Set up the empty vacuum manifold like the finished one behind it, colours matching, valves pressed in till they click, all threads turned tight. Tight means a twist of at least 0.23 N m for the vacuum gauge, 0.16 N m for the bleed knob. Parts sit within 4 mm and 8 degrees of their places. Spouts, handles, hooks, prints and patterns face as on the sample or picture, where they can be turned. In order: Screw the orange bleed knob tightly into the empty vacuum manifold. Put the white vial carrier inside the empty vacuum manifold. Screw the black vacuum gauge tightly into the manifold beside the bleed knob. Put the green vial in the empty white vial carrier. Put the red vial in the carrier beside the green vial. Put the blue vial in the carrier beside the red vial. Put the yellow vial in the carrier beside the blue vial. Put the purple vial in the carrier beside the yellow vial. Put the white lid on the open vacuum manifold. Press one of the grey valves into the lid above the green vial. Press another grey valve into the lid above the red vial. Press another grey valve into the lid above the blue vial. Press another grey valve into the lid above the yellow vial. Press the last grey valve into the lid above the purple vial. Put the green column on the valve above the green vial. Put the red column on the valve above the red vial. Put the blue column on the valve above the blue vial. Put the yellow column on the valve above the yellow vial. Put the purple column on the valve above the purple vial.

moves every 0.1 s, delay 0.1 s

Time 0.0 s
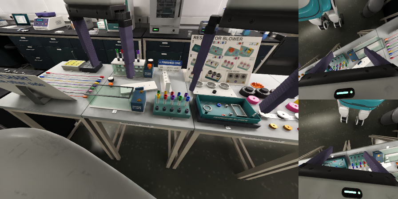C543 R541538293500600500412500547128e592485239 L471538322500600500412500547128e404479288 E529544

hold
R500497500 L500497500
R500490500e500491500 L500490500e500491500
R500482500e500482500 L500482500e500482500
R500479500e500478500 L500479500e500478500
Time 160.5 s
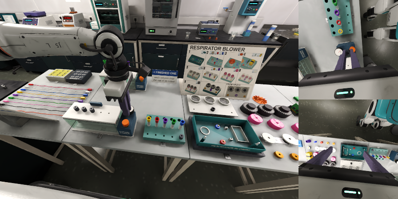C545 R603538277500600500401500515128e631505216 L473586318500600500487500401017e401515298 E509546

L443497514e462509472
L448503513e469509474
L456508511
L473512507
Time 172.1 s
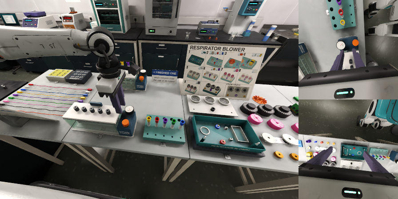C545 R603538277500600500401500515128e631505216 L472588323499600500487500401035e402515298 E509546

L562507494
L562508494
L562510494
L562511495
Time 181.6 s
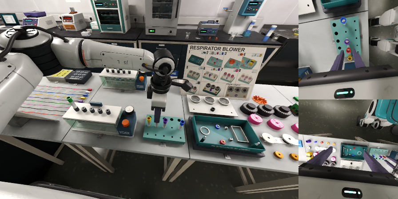C545 R603538277500600500401500515128e631505216 L508601321499600500487500401035e435522310 E509546

L500517499
L500515500500500500482
L500509500
hold
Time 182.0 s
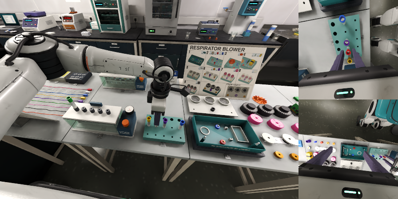C545 R603538277500600500401500515128e631505216 L509607321499600500487500401035e436525310 E509546

L500501500
L500499500
L500493500
L500484500500500500495
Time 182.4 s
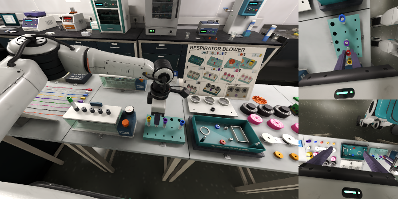C545 R603538277500600500401500515128e631505216 L509608320499600500487500401020e436526310 E509546

L498469500
L497456500e494474495
L492447501
L486444501
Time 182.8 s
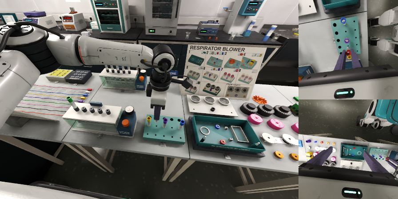C545 R603538277500600500401500515128e631505216 L508595321500600500487500401020e434519309 E509546

L476447502
L467453504
L457463505
L449474505
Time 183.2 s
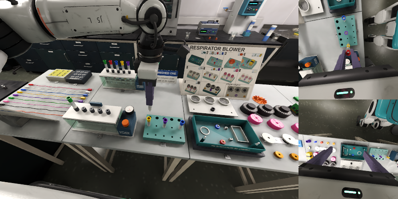C545 R603538277500600500401500515128e631505216 L498572322500600501487500401020e425509305 E509546

L443486505
L441494506
L441502506e454508478
L442507506
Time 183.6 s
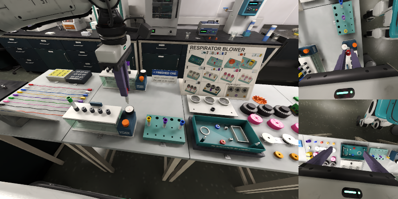C545 R603538277500600500401500515128e631505216 L474564324500600500487500401020e404509298 E509546

L442509506
L441511505
L441512506
L442512506
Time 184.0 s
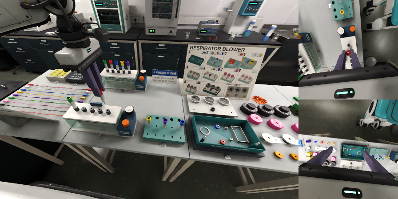C545 R603538277500600500401500515128e631505216 L448568326500600500487500401020e386516286 E509546

L447513505
L455515504e481510476
L472516503
L489514502
